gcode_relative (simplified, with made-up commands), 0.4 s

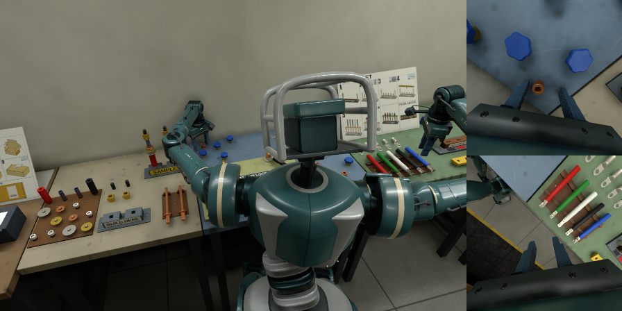R 373 -450 185, 1 0 -100, 98 -20 1, 33. L 586 429 19, 0 0 -100, -76 65 0, 60. Base. Camera -497 92 822, 78 13 -62, 12 -99 -6

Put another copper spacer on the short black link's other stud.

T2 G91 G1 X0.0 Y0.0 Z0.0 A0.0 B0.0 C0.0 S14.7
